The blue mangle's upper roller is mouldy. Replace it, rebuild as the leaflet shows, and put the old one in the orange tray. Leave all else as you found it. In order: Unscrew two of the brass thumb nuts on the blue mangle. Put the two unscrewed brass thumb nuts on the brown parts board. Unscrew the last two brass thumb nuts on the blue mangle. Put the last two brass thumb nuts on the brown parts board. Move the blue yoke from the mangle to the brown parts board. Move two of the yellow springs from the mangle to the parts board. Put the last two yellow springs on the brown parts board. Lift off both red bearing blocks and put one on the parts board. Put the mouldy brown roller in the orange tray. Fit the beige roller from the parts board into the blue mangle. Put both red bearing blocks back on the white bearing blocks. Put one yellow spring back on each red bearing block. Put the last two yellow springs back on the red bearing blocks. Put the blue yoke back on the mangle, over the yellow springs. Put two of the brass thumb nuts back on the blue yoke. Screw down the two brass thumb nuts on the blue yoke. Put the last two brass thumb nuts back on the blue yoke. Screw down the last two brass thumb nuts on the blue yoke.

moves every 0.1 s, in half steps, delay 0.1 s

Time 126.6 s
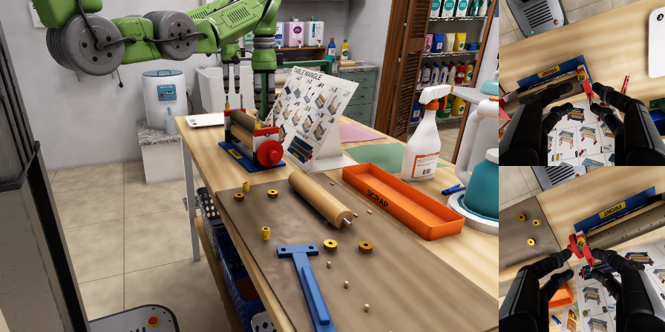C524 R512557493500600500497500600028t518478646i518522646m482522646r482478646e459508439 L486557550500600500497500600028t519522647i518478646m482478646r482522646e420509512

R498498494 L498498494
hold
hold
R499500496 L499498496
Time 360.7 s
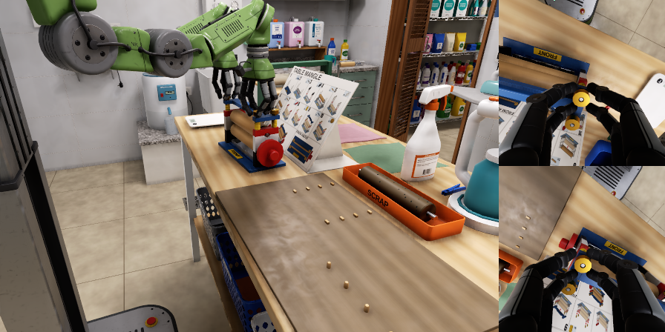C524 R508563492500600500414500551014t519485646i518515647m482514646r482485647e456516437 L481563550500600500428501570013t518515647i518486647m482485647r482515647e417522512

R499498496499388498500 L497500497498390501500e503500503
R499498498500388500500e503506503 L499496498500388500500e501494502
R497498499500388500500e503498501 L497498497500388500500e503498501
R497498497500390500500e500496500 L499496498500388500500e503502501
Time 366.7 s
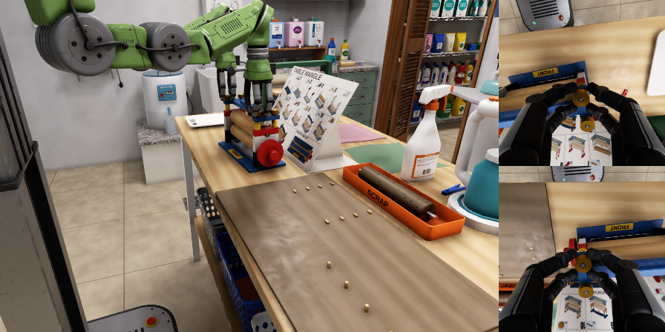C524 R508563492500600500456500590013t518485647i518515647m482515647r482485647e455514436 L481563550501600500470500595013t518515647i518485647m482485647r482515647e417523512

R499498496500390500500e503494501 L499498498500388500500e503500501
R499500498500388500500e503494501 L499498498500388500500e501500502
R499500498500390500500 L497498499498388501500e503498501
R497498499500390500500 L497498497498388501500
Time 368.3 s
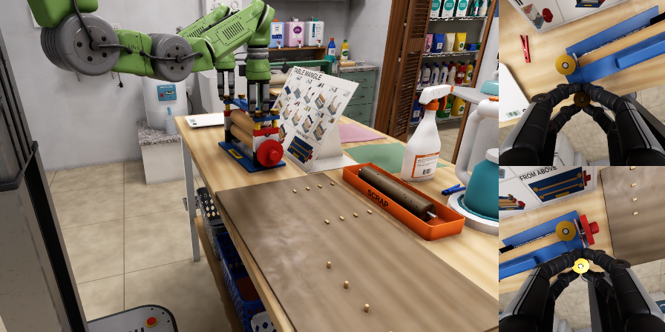C524 R508563492500600500510500401000t518493648i518507648m482507647r482488647e456519437 L481563550500600500500500400001t518508647i518491647m482493647r482508647e418527513

Rr500512497 Lt500490496i500509495m500511494r500490495
Rt500507497i500490496m500492497r500511497
R499496496t500508496i500489495m500491496r500511496 L497494497t500491496i500510496m500511495r500490495
Rt500509496i500488495m500490495r500512495
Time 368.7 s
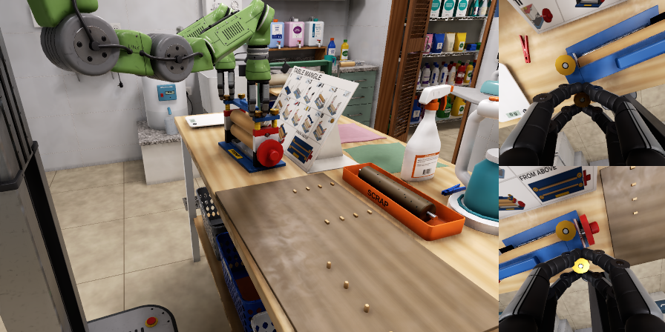C524 R508563492500600500510500400000t518494647i518506647m482505646r482493647e456519437 L481563550500600500500500400000t519506647i518494646m482495647r482506646e418527513

Rm500489495 Lt500491496i500511495m500512494r500489495
Rt500510496i500486494m500488494r500514494 Lt500490495i500512494m500514493r500488494
Rt500511495i500485493m500486494r500515493 Lt500489495i500514493m500515492r500486493
R499498496499520498500i500484492m500486493r500516493 L497496499500522500500
R499498496499564498500t500512494 L497496499500564500500
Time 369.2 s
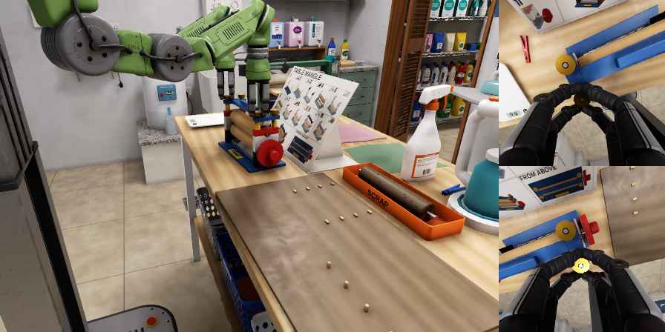C524 R508563492500600500510500400000t519494647i518505647m482505646r482493647e456519437 L481563550500600500499500400000t519506646i518494646m482495646r482506646e418527512

R499498496502600499500 L497498497502598499500
R501498496502612499500r500513493 L497498497502612499500t499492496m500513494
R501498496500614500500 L497498497500612500500
R501498496500614500500 L497498497500612500500
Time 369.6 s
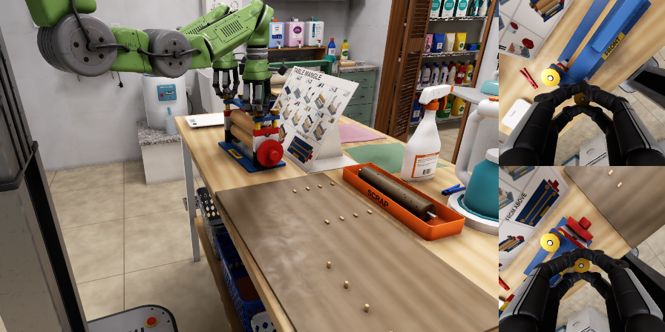C524 R507563492500600500450500413000t519494647i518505647m482503645r482497646e455516437 L481563550500600500441500419000t520502645i518495646m482497645r482506646e418524512

R500498494500614500500 L497500497500614500500
R500498494500614500500 L497500497502614499500
R500498494500614500500 L495498498502614499500
R500498494499614498500 L495498498500614500500
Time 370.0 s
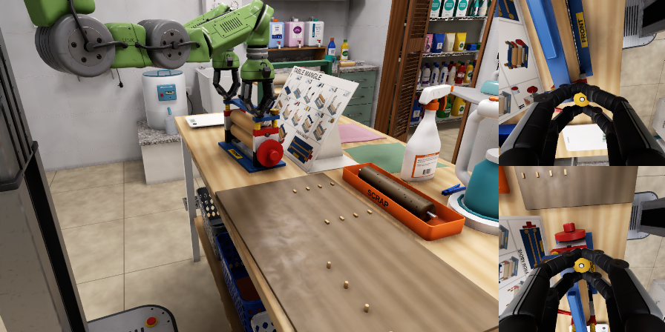C524 R507563493500600500402500479000t519494647i518505647m482504646r482497645e455511436 L481563550500600500401500490000t519501645i518495646m482498645r482505646e417520512

R500498494499614498500 L497500499500614500500
R498498494502614499500 L497500499500614500500
R498498494502614499500 L497498497502612499500
R498498494500614500500m500485493r500510495 L497498497502612499500
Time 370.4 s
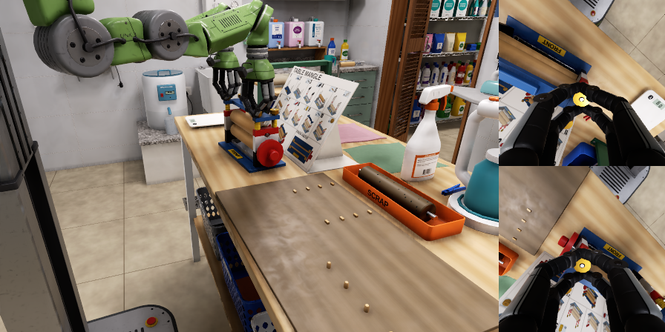C524 R508563492501600500419501559000t519497646i518503646m482505646r482498645e454507436 L481563550500600500426500567000t519501644i518494646m482498645r482505646e416517511

R498498494500614500500t499509496e503494501 L497500497500612500500
R499498496500614500500e503502501 L497498499500612500500e503488501
R499498496500614500500e505508502 L496498499500612500500
R499498496502614499500 L497500497501612497500
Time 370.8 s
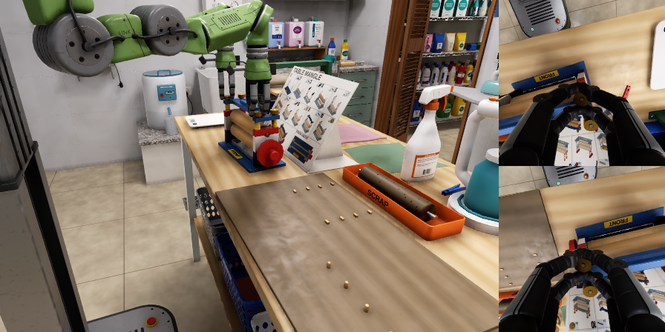C524 R508563492501600500490500599000t519497646i518504646m482506647r482498644e454505436 L481563550500600500500500600000t519501644i518493647m482499645r482505646e416513511

R499500496502614499500t499508496i500488494m500485493r500508496e502500499 L497500497501614497500e500496500
R499500496502614499500 L495498498502612499500r500485493
R501500496500614500500t499510495i500487494m500483492r500509496e505500502 L497500499500612500500e503502501
R501500497500614500500t499512495i500486493m500482491r500511495e503502501 L497500499500612500500e503504501
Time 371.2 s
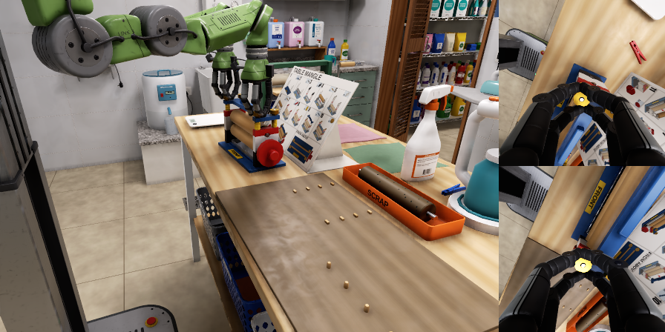C524 R507563492501600500567500575000t519495647i518503646m482508648r482498645e454505436 L481563550501600500575500567000t519502645i518492647m482499645r482508647e415511511

R503498497500614500500t500513494e504502501 L497500499500612500500
R502498495502614499500t500513494 L497500499502614499500
R502500495502614499500t500512494i500488494m500486493r500508496e502500499 L497500499502612499500
R498500494500614500500t499509496i500490495m500487494r500507497 L497498499502612499500
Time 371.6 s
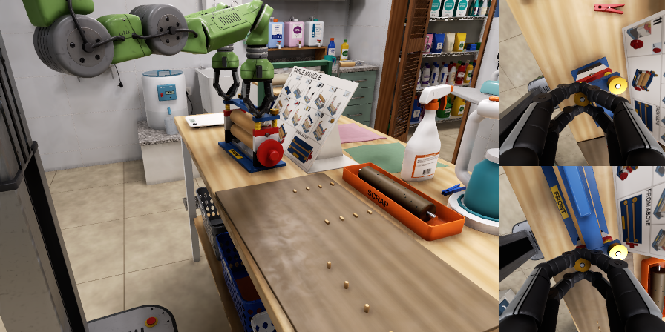C524 R507563492500600500600500501000t519495647i518502646m482506647r482498645e454505436 L481563550500600500599500489000t519502645i518492647m482498645r482509647e415509510

R498500494500614500500t499508496i500492496m500488494r500506497e503504501 L497498499500612500500t499495498i500514493m500509495r500486493
R498500494500614500500t499502498i500501499m500496497r500498500 L499498498499612498500t499504500i500505496m500499499r500494496
R498500494500594500500t500493498i500511500m500506498r500488501e503500501 L499498496499592498500t499513502i500495499m500487502r500505499
R497498497500550500500t500488500i500516502m500509499r500484502 L499498496502548499500t499516502i500490500m500482503r500511501
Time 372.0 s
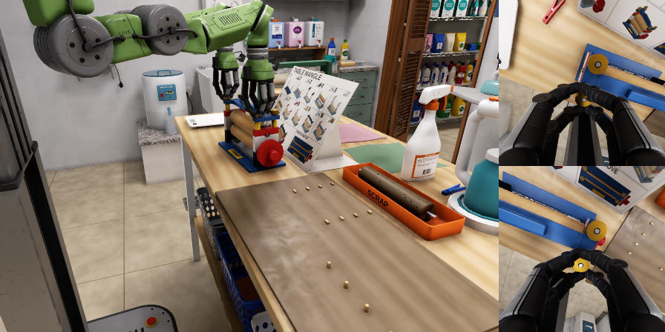C524 R508563492500600500568500426000t519494647i518502645m482509648r482498645e455505436 L481563550500600499559499419000t519502645i518492647m482500644r482506646e415506510

R497498497500516500500t500488500i500518502r500485502 Lt499514502i500488501m500484502
Rt500493500i500513501r500488501 L499496496500502500500t500510501i500492501m500489501r500507500
Rt500498500i500504500m500503500r500495500 Lt500503500i500497500m500496500r500503500
Rr500500499 Lt500499500m500499500
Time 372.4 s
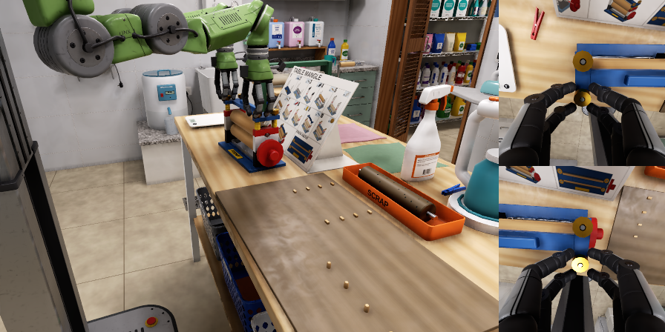C524 R507563492500600500549500413021t519481647i518518647m482517647r482482647e455505436 L481563550500600500540500408020t518518647i518483647m482483646r482517647e415505510

Ri500498500r500502500 L497500499t500498500
R499488496 L497490499
R499466496 L497466497e505500502
R499444498501500497500 L499442498501500497500e505502502
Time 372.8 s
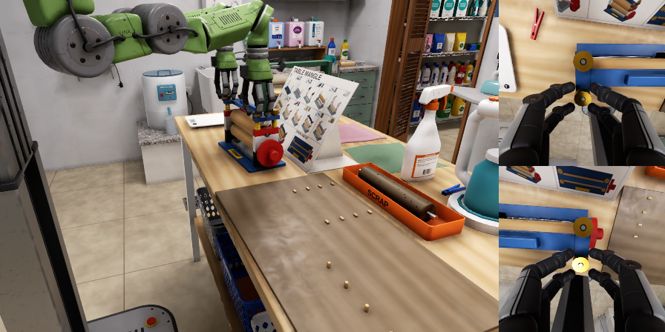C524 R508563492500600500550500413021t519482647i518518646m482518647r482481646e455504436 L481562550500600500540500408020t518518647i518482647m482481646r482518647e415504510

R502428499505500496500e503482501 L502430499502500495500
R505420502508500493500t500495500i500505500m500506500r500495500 L507422502506500492500t500505500i500495500m500496500r500505500
R510420505512500487500t500491500i500510500m500510500r500490500 L512420504510500486500t500510500i500490500m500491500r500510500
R510428505514500486500r500491500 L514430504511500483500
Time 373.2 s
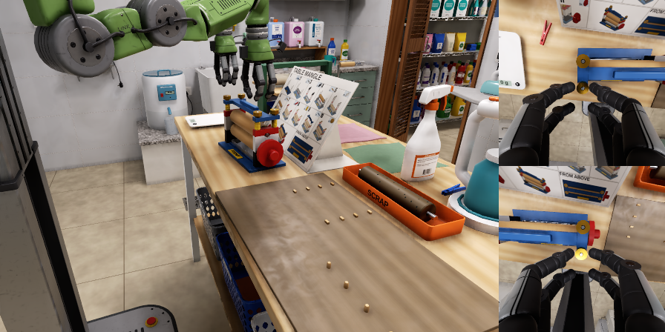C524 R509548493504600503550501413021t519481647i518519646m482518647r482481646e454500435 L482548550504600502540500408021t518519647i518481647m482481646r482518647e415503510

R510442505513500489500e498496494 L511444502507500485500
R507462502508500493500e502504499 L506464500505500490500
R503484501503500497500 L503482501
hold
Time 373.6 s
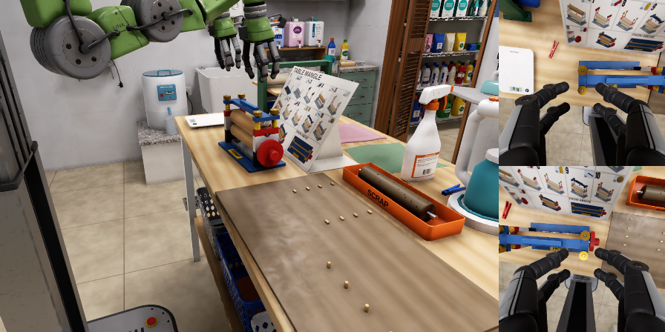C524 R511536494512599512550505413039t519473647i518528646m482527647r482473647e453499434 L485536552515599508540502408039t518528647i518472647m482473647r482527647e414505510

R499500498 Le505512502
hold
hold
hold
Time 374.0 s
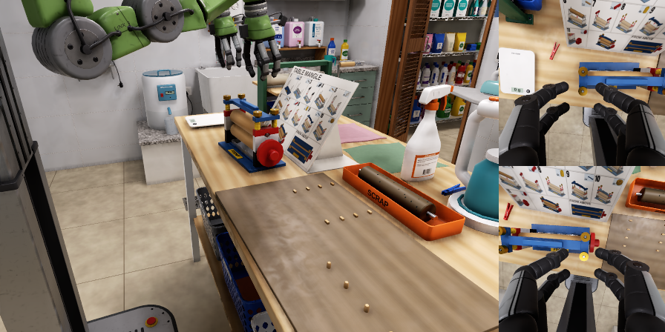C524 R511536495512598512550505413039t519473647i518528646m482528647r482472647e453499434 L485536552515598509540502408039t518528647i518472647m482473647r482528647e415505510

hold
hold
hold
hold
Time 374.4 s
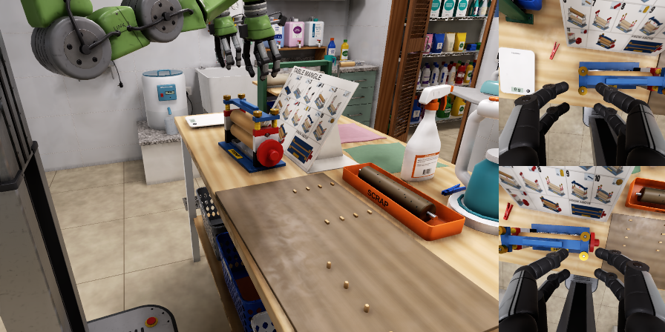C524 R511536495512598512550505413039t519473647i518528646m482528647r482472647e453499434 L485536552515598509540502408039t518528647i518472647m482473647r482528647e415505510

hold
hold
hold
hold
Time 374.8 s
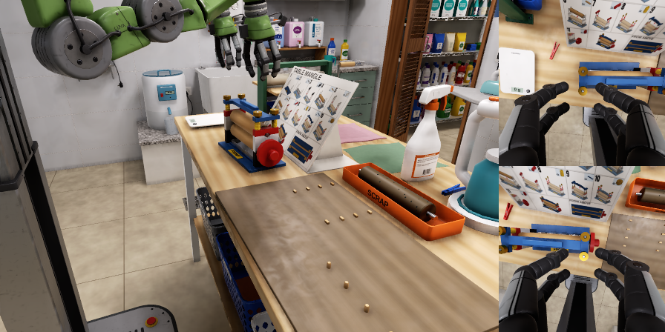C524 R511536495512598512550505413039t519473647i518528646m482528647r482472647e453499434 L485536552515598509540502408039t518528647i518472647m482473647r482528647e415505510

hold
hold
hold
hold
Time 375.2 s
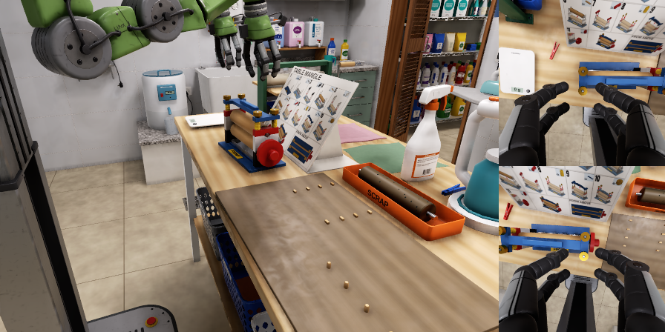C524 R511536495512598512550505413039t519473647i518528646m482528647r482472647e453499434 L485536552515598509540502408039t518528647i518472647m482473647r482528647e415505510

done
